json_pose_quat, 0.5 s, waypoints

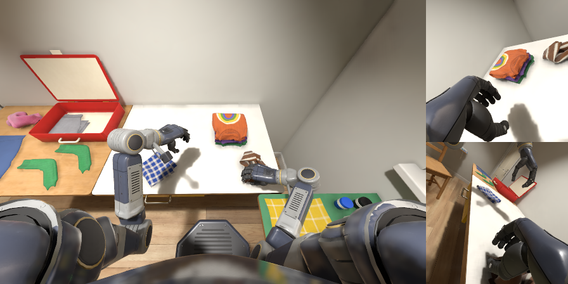R 338 -162 794, 13 35 -93, 32 87 37, 28, tips 15 25 124, 21 68 125, 4 68 125, -12 69 121, -27 71 110. L 438 131 941, 15 -10 -98, -80 57 -18, 42, tips 15 -18 124, 21 -75 125, 4 -75 126, -12 -76 122, -28 -78 109. Base. Head 0 54. Camera 105 0 1430, 58 0 -81, 0 -100 0
{"right": {"position": [0.338, -0.162, 0.794], "rotation": [0.033, 0.171, 0.967, 0.187], "gripper": 0.028, "thumb": [0.015, 0.025, 0.124], "index": [0.021, 0.068, 0.125], "middle": [0.004, 0.068, 0.125], "ring": [-0.012, 0.069, 0.121], "little": [-0.027, 0.071, 0.110]}, "left": {"position": [0.438, 0.131, 0.941], "rotation": [0.043, -0.459, 0.884, -0.078], "gripper": 0.042, "thumb": [0.015, -0.018, 0.124], "index": [0.021, -0.075, 0.125], "middle": [0.004, -0.075, 0.126], "ring": [-0.012, -0.076, 0.122], "little": [-0.028, -0.078, 0.109]}, "base": [0.000, 0.000, 0.000], "head": [0.001, 0.950]}

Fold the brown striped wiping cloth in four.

{"right": {"position": [0.353, -0.158, 0.790]}, "left": {"middle": [0.004, -0.075, 0.125], "little": [-0.027, -0.078, 0.109]}, "head": [0.003, 0.950]}
